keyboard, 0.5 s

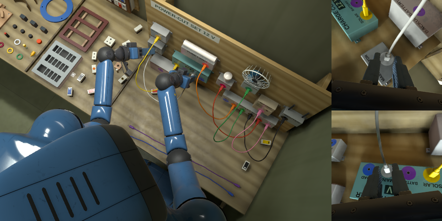R 97 1358 547, 50 76 40, -81 26 52, 24. L -85 1335 668, 80 49 34, -60 70 38, 28. Base. Camera 1530, -1 96 27, 100 1 0

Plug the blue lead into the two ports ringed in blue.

R> a13 r20 s19 i1 e5 L> a31 r18 s15 k3 q10 j5
